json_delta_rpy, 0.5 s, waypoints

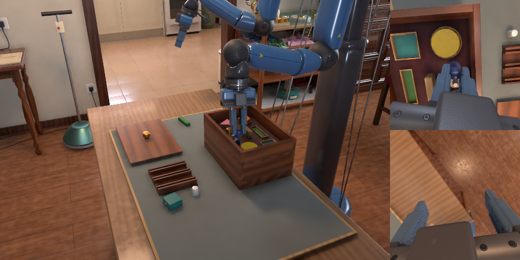R 471 -343 1022, 32 -10 -94, -31 -95 0, 94. L 422 340 932, 2 28 -96, 100 -10 0, 18. Base. Camera 726 1176 1436, -18 -85 -50, -98 21 -2

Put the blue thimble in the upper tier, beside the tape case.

{"right": {"position": {"x": 0.3, "y": 0.1, "z": 0.1}}, "left": {"position": {"x": -0.1, "y": 0.0, "z": -26.7}, "rotation": {"roll": 0.0, "pitch": -0.1, "yaw": 0.0}, "grip": 0.14}}
